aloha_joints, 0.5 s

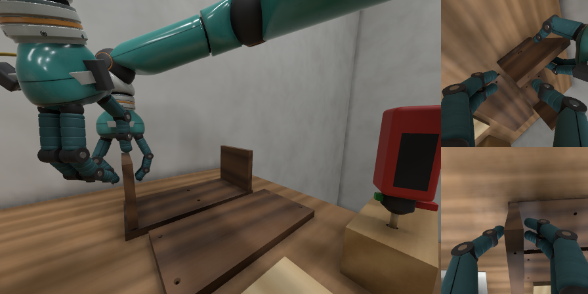R joints 128 41 -104 77 114 -73 146, 572 -60 91, -1 -1 -100, -1 -100 1, 30, tips 0 -24 146, 12 24 147, -12 23 147. L joints 145 46 -106 118 -93 50 70, 459 -40 156, 35 -24 -91, 73 -53 42, 54, tips 0 36 146, 12 -35 147, -12 -35 147. Torso joints 397. Base. Camera 174 -52 203, 82 -56 -14, -57 -83 0
[2.530, 0.799, -1.855, 2.065, -1.621, 0.873, 1.218, 0.43, 0.000, 0.036, 0.146, 0.012, -0.035, 0.147, -0.012, -0.035, 0.147, 2.232, 0.715, -1.822, 1.337, 1.982, -1.267, 2.552, 0.24, 0.000, -0.024, 0.146, 0.012, 0.024, 0.147, -0.012, 0.023, 0.147, 0.397, 0.000, 0.000, 0.000]

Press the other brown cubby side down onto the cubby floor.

[2.500, 0.783, -1.869, 2.064, -1.662, 0.862, 1.242, 0.43, 0.000, 0.036, 0.146, 0.012, -0.035, 0.147, -0.012, -0.035, 0.147, 2.164, 0.691, -1.835, 1.336, 1.933, -1.203, 2.569, 0.24, 0.000, -0.024, 0.146, 0.012, 0.023, 0.147, -0.012, 0.023, 0.147, 0.397, 0.000, 0.000, 0.000]
